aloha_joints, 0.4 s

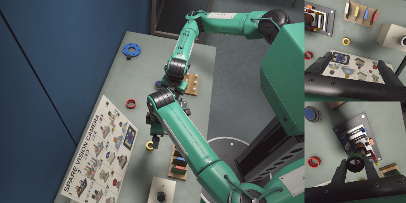R joints 45 51 -59 122 64 -98 11, 461 -236 167, 0 1 -100, -77 64 0, 39. L joints 91 15 -95 89 -89 85 -126, 589 -15 277, 1 0 -100, 34 94 1, 110. Torso joints 802. Base. Camera 724 383 1115, -14 -54 -83, -98 21 3
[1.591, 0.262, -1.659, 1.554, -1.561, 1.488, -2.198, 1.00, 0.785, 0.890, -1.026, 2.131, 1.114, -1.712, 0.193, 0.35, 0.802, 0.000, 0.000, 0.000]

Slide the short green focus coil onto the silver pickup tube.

[1.591, 0.262, -1.659, 1.555, -1.561, 1.488, -2.197, 1.00, 0.765, 0.855, -1.050, 2.142, 1.078, -1.712, 0.233, 0.27, 0.802, 0.000, 0.000, 0.000]
